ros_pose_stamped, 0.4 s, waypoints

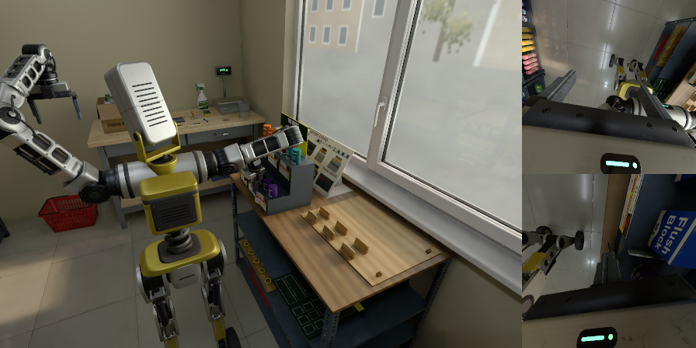R 255 -448 97, 1 -2 -100, 36 -93 2, 0. L 271 298 584, 0 0 -100, 0 -100 0, 110. Base. Camera -903 51 874, 80 -37 -48, -42 -91 0
right_pose: {position: {x: 0.2546, y: -0.4479, z: 0.0968}, orientation: {x: 0.983, y: 0.185, z: 0.003, w: 0.010}}
right_gripper: {position: 0.0000}
left_pose: {position: {x: 0.2713, y: 0.2984, z: 0.5839}, orientation: {x: -1.000, y: 0.000, z: 0.000, w: 0.000}}
left_gripper: {position: 0.1100}
base: {forward: 0.0000, left: 0.0000, turn_left: 0.000}

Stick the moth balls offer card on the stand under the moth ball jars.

right_pose: {position: {x: 0.2531, y: -0.4522, z: 0.0963}, orientation: {x: 0.976, y: 0.216, z: 0.002, w: 0.004}}
left_pose: {position: {x: 0.2711, y: 0.2984, z: 0.5839}, orientation: {x: -1.000, y: 0.000, z: 0.000, w: 0.000}}
